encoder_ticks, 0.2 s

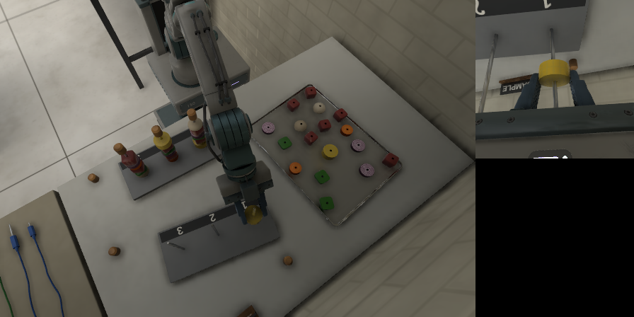R joints 11 25 0 87 2 31 -3, 716 -126 110, 59 -10 -80, 16 99 0, 40. Torso joints 353. Base. Camera 804 -213 712, -35 20 -92, 51 86 -1
2175,2331,2047,3035,2075,2405,2008,40,353,0,0,2048

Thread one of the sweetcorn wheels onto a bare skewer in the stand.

2177,2355,2049,3081,2078,2335,2004,36,353,0,0,2048
